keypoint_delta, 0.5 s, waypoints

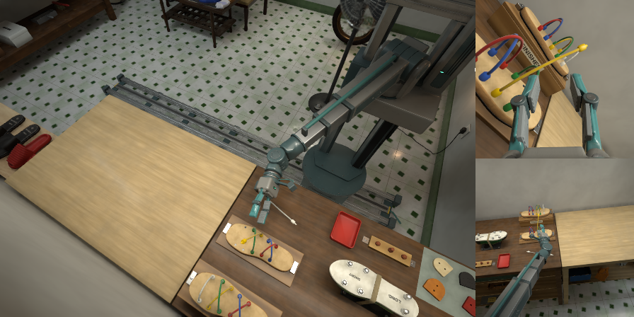R 58 801 285, -36 8 -93, -52 -84 13, 42. Base. Camera 947, -1 84 54, 100 1 0

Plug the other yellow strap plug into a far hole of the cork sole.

R422498479533454486643445485
